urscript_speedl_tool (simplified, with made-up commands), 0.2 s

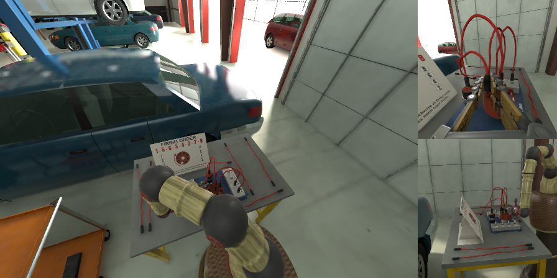R -25 848 419, 80 13 59, 59 1 -81, 17. Base. Camera 1013, 0 71 70, 100 0 0

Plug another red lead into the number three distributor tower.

speedl(in_tool([-0.015, 0.022, 0.050, 0.01, 0.11, -0.02]), a=5)
rq_move(255)
set_base([0.000, 0.000, 0.00])
